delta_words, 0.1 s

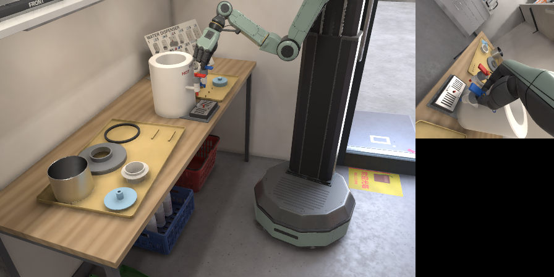R -41 647 1613, -27 96 11, -46 -3 -89, 2, tips 19 40 150, 21 70 151, 8 53 90, -13 48 80. Base. Camera 1683, -2 55 83, 100 4 0

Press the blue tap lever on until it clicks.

R left 1 down 11 away 1 tipright 1 close 2t506533487i506468485m500500500r500500500 B500500500
